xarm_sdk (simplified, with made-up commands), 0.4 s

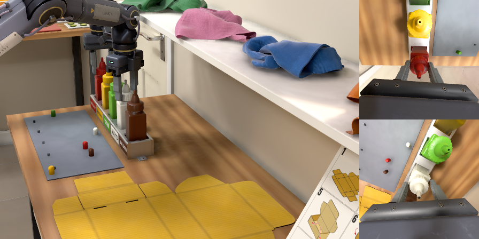R 588 -60 149, 0 0 -100, 85 53 0, 56. L 588 205 148, 0 0 -100, -100 8 0, 44. Base. Camera 160 -1517 678, 35 86 -37, 93 -38 0
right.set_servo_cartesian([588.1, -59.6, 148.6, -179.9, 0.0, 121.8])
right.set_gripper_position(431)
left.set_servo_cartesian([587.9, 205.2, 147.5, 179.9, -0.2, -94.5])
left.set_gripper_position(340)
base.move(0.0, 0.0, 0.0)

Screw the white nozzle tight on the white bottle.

right.set_servo_cartesian([588.8, -59.2, 147.7, -179.9, -0.1, 164.4])
right.set_gripper_position(269)
left.set_servo_cartesian([588.0, 205.9, 146.0, 180.0, -0.2, -138.3])
left.set_gripper_position(259)
base.move(-0.2, 0.1, 0.0)
